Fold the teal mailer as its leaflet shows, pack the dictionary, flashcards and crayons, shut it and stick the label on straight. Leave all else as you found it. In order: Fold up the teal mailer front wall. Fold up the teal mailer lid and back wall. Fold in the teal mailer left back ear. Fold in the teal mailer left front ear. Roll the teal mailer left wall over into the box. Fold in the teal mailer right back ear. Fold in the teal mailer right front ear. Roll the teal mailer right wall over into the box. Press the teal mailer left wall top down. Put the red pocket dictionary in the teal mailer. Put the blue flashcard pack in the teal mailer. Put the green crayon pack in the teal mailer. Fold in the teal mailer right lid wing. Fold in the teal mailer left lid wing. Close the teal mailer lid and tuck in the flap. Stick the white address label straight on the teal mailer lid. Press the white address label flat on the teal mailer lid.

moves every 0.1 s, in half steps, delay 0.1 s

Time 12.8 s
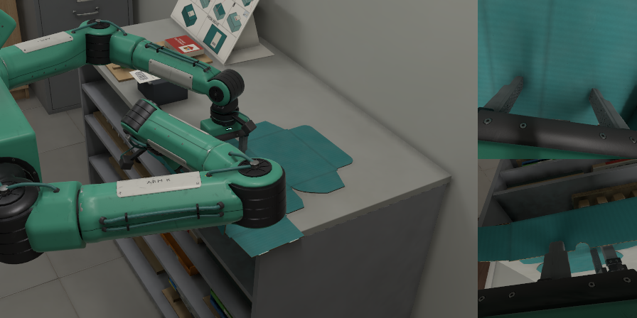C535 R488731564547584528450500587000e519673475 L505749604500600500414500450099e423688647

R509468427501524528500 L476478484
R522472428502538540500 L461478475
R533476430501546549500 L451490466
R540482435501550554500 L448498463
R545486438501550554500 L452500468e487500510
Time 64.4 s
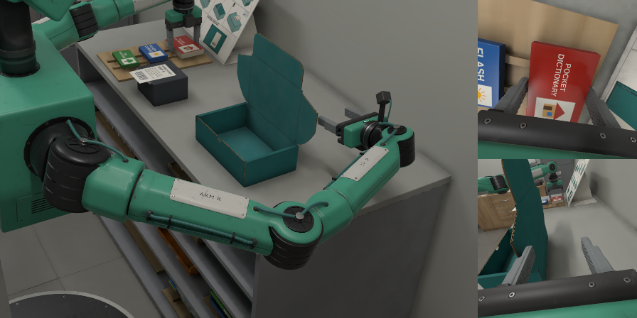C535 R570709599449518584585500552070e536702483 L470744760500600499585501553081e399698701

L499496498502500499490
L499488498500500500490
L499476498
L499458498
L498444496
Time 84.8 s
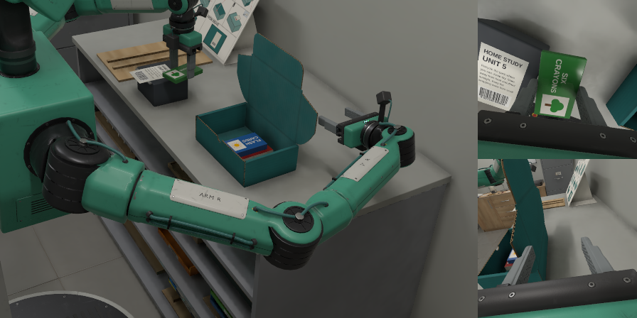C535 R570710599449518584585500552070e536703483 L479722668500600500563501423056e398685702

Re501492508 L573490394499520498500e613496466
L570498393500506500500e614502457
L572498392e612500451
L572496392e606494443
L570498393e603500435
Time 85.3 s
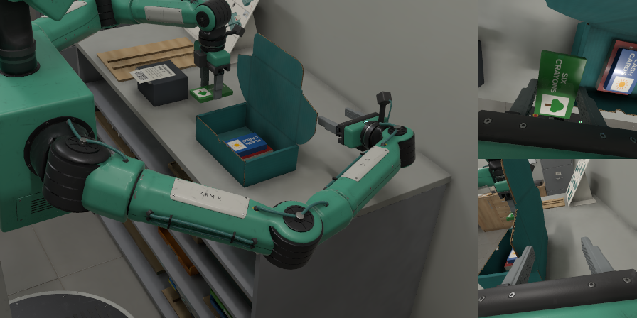C535 R570710599449518584585500552070e536702483 L499721639499600500553501415056e428684690

L570502397e595498432
L570530414e583512433
L569552437e566522440
L541566468
L510570494
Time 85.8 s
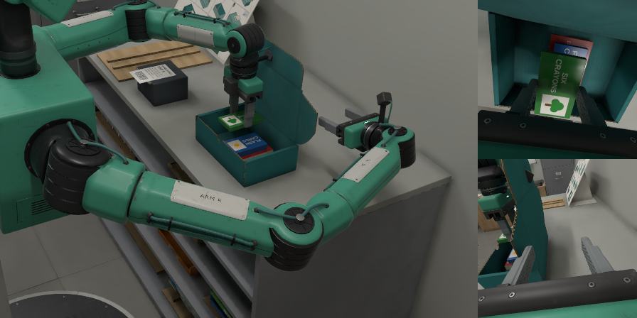C535 R570709599449518584585500552070e536702483 L518729616499600501553501415056e447687674

L497556503
L497536503
L498516501
L498504501500500500515
hold
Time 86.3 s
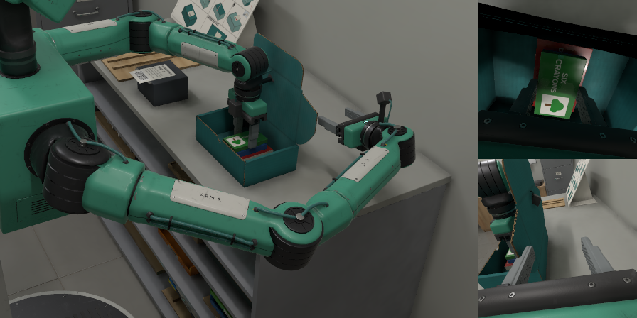C535 R570709599449518584585500552070e536702483 L519739616500600501553501415056e447692674

hold
hold
L496490500
L490454498
L484416498497498499500
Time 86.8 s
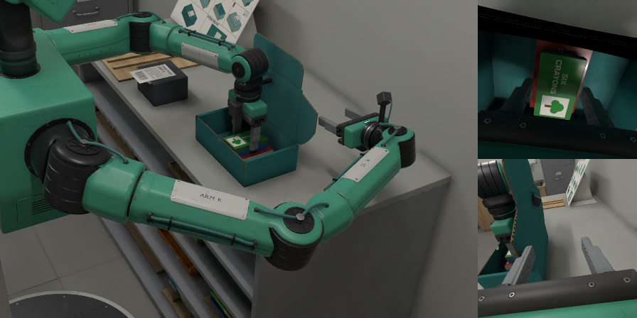C535 R570709599449518584585500552070e536702483 L518738616500600500553500415071e447691674

L471402508486484502500e482466520
L456412525473468507497e460482539
L443426545461454510500e430502560
L433442558454446510491
L429450564451442512500
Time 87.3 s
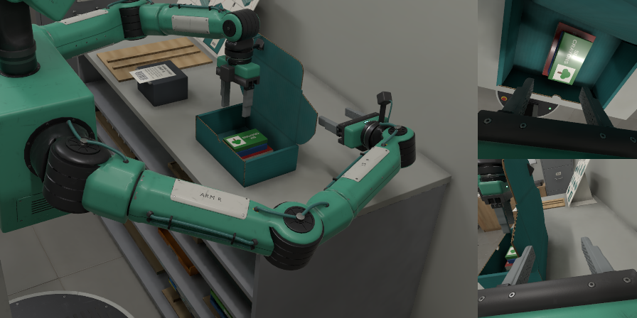C535 R570709599449518584585500552070e536702483 L508716622498598478574486434060e432688687

L429448564449440513492
L438442565449440513500
L451432564449442513496
L470420558449442513500
L489412552449440513500
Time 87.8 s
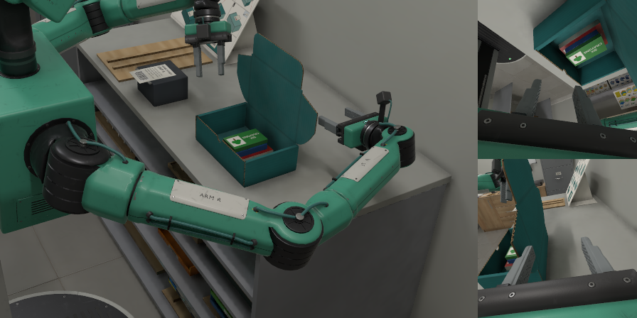C535 R570709599449518584585500552070e536702483 L493700639513578439597478492047e403693700

L507412547451442512500e441496514
L526416546451442512500e456494510
L554444540458450509500
L581476533466460508500
L598502526480476504500
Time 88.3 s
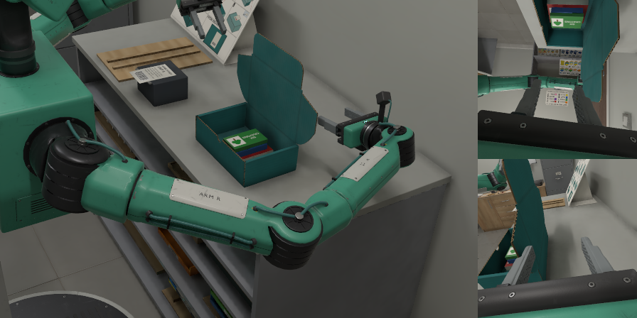C535 R570709599449518584585500552070e536702483 L501680652542551425588496547047e396693702

L595516519
L557512507
L519504499
hold
hold
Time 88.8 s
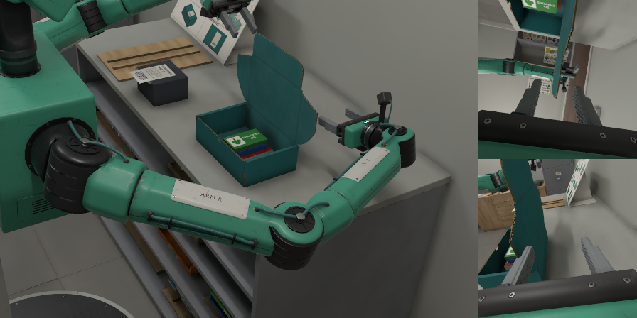C535 R570709599449518584585500552070e536702483 L517682655546547425585501553047e406694699

hold
hold
L500500500
hold
hold
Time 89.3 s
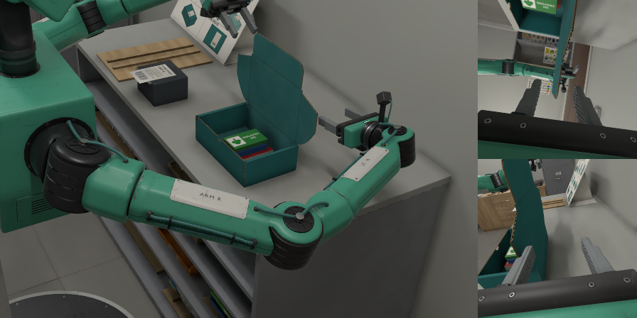C535 R570709599449518584585500552070e536702483 L517683655547547425585500553047e406694699

hold
L521520463500500500492
L543542428e541518483
L554552410e554518478
L549546419500500500460
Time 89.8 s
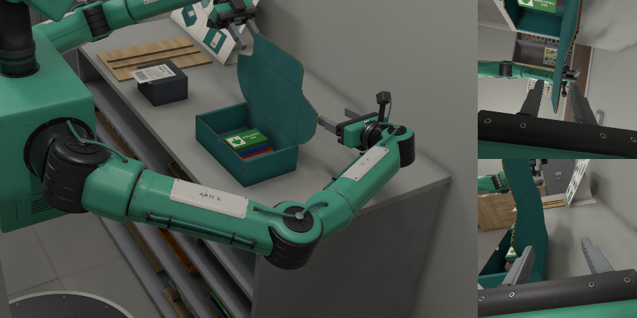C535 R570709599449518584585500552070e536702483 L524690643546547425585500553039e413697696

L529528449
hold
hold
R492498497 L496500502
R467500483 L498504501
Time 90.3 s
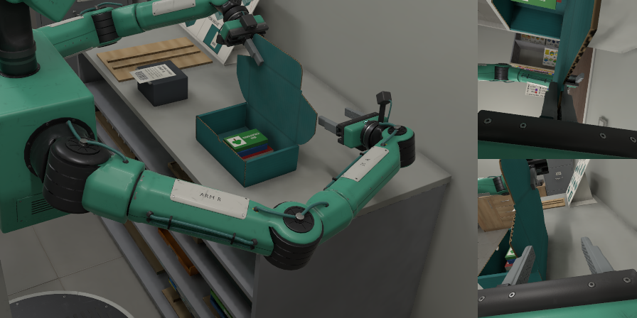C535 R570709599449518584585500552070e536702483 L528694637546547425585500553002e417699694

R439500469 L498510501
R431500475
R433500491
R436500514
R441500529
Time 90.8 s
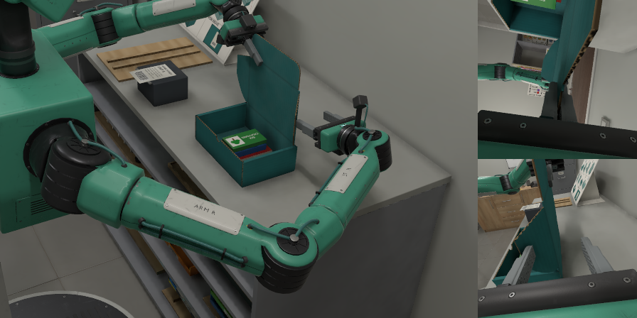C535 R554709596449518584586500552070e533704470 L528694637545547424586500551002e417699694

R452500542
R464500550
R477500553e511496541
R483500553500500500487e510498544
R480498552e507504543
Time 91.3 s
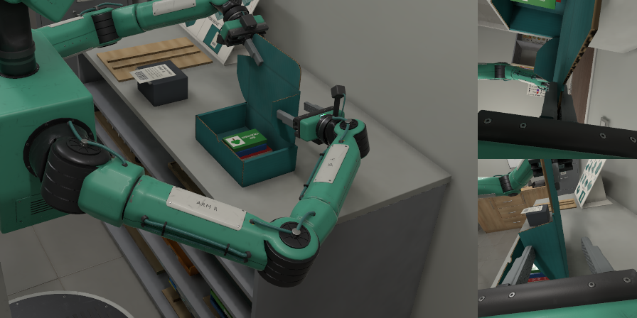C535 R545709608448517584585500552062e534704477 L528694637546547425585500552002e417699694

R476498547500500500460e505504537
R482498529500500500460
R491498510500502500464
hold
hold
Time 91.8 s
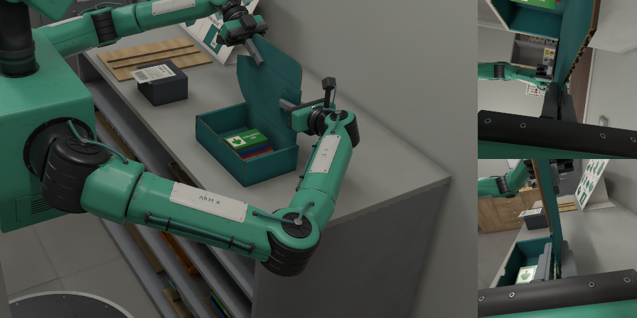C535 R542709614448517584585500553010e535705482 L528694637546547425585500552002e417699694

hold
L498508501500500500534
L492500508
L485486521
R497504499 L467458551
R497508499 L455448579497500499500
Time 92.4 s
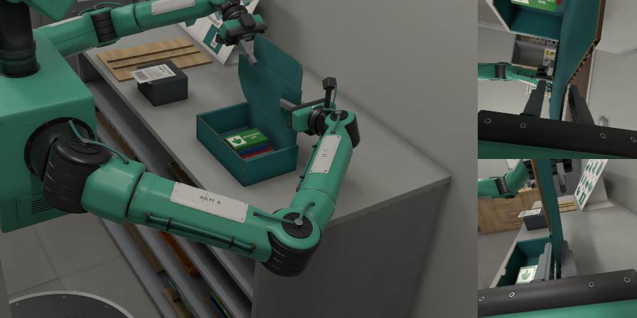C535 R542709615448517584585501552010e535705482 L526692640546547425585500552036e413698696

L476460597491500493500
R498510501 L508486601482500488522
R500510500 L529532585477500486500
L533572564474500485513e518562480
L518602538474500485500e504578479
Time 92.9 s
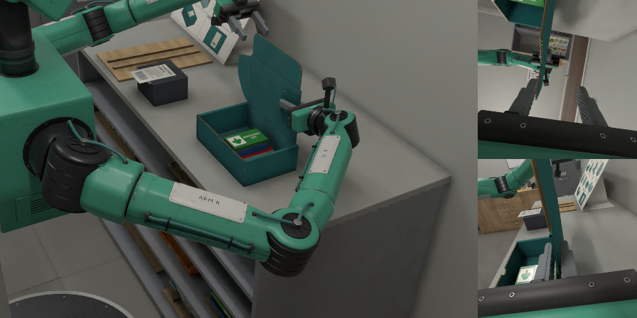C535 R542710615448517584585500552010e535705482 L526690664550532419585500552068e412705695

L501604517479500487500e488576481
L493570505488500492500
L496524500
hold
L501498497500500500500
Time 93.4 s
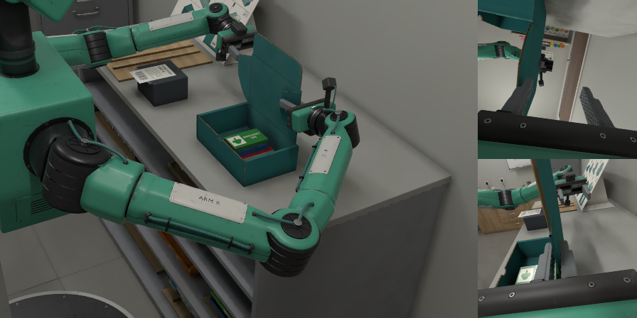C535 R542710615448517584585500552010e535705482 L526708668551518416585500552070e409716693

hold
Le500486504
Le495468513
Le493464514
Le498466512
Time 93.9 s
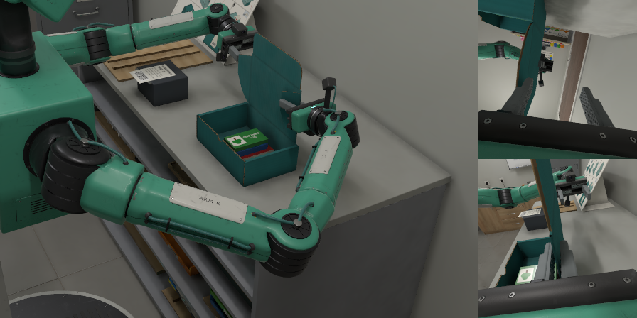C535 R542710615448517584585500552010e535705482 L527708668551517416585500552070e408711695

Le501472508
hold
hold
hold
L475500482e479516502
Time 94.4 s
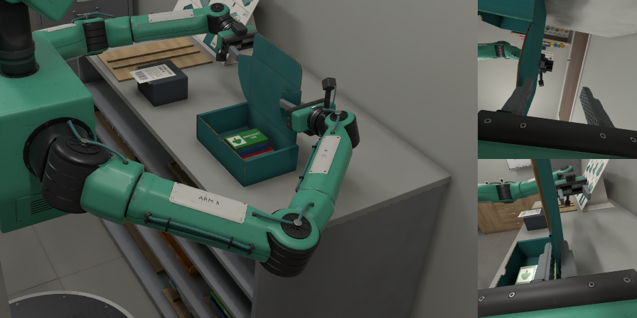C535 R542710615448517584585500552010e535705482 L526708668551517416585500552070e407707696

L455500465e455526506
L452498453
L464498446
L483498438
L499498435
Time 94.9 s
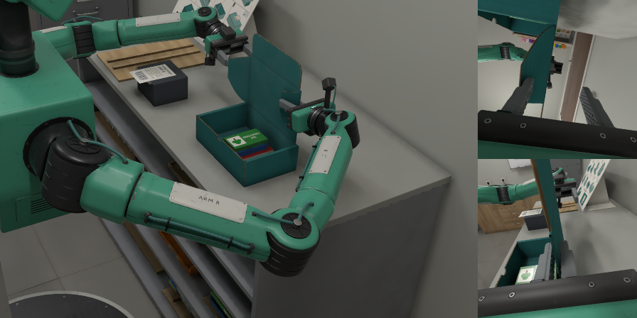C535 R542710614448517584585500553010e535705482 L517708658552518416585500553070e397711698

L515498437
L528498447
L536498457
L540498461500500500486e545498488
L537498459e541494489
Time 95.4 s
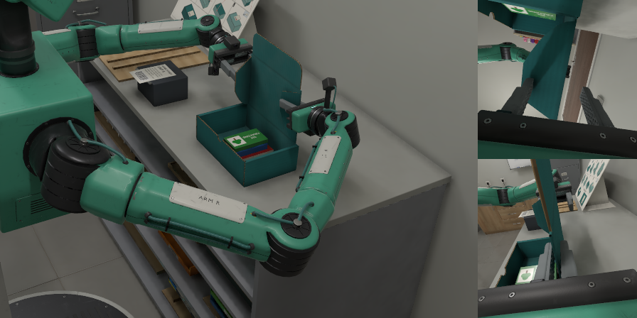C535 R542710615448517584585500553010e535705482 L523708644551517416585500552070e405712695

L530498457500498500460e534500488
L516498470500498500460
L504498490500500500465
hold
L503500503
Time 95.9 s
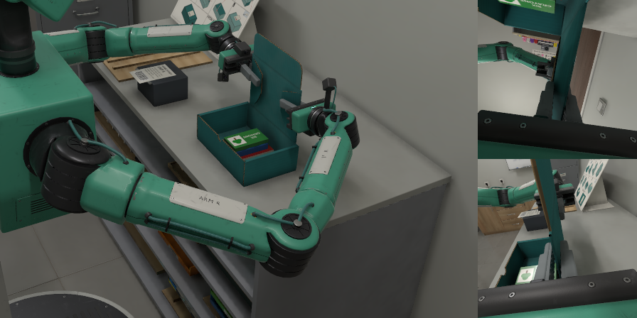C535 R542710615448516584585500552010e535705482 L528708637550518415586500551010e409712694

hold
R497508497497500499522
R494502490
R489490479499502498540
R482486473501502497528 L497506499
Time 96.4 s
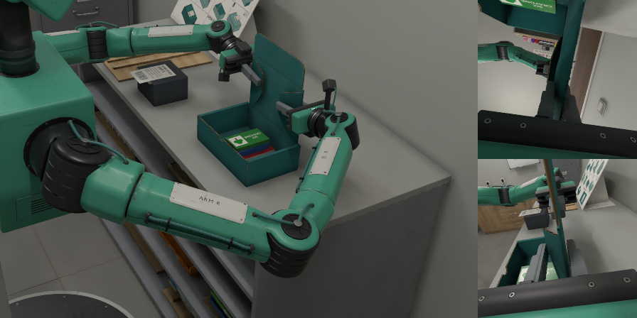C535 R542710613448517584585501552042e534705479 L529708637551517416586500552009e409712694

R478494472500500500535 L497510499
R480498474 L500512500
R484494476 L500512500
R497464488
R510430498497500497500
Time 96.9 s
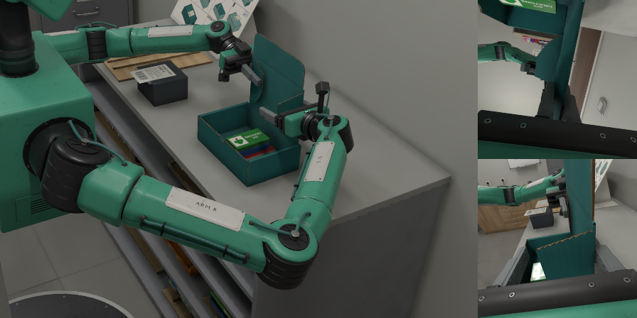C535 R537708607449517584585501552088e533703473 L528708637551517415586499551009e409713694

R510410504484500487500e517422515
R506410504469502478500
R502410506454504467500e515376537 Le499506498
R502412510442504459497e508360562
R503422529438506456500
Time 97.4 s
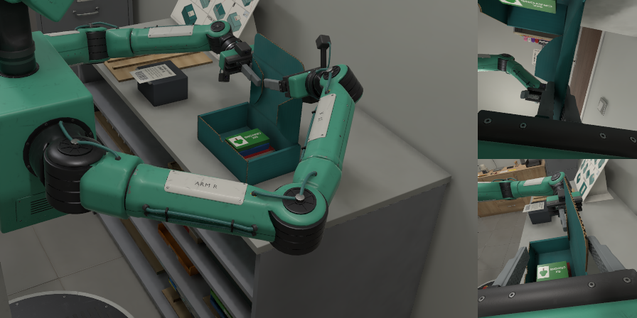C535 R539684608456548576586498551088e537675481 L529708637551517415586500551009e409713693

R507434549438506455480
R513456568438506455500
R521478580438506455481
R527496584438504456500
R527508580442504459500
